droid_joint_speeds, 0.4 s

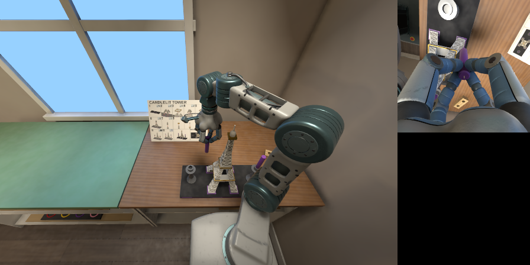R joints 25 -66 -6 102 3 84 69, 436 123 298, 0 -1 -100, 86 -50 0, 13, tips 0 -15 156, 16 0 156, 0 17 156, -16 0 156. Torso joints 580. Base. Head 0 45. Camera 21 163 755, 71 0 -71, 0 -100 0

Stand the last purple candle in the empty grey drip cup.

[-0.36, -0.27, -0.08, 0.21, -0.01, -0.13, 0.63, 1.00, 0.000, 0.000, 0.000, 0.000, 0.000, 0.000, 0.000, 0.000, 0.000, 0.000, 0.000, 0.000, 0.000, 0.000, 0.000, 0.000, 0.00, 0.00]
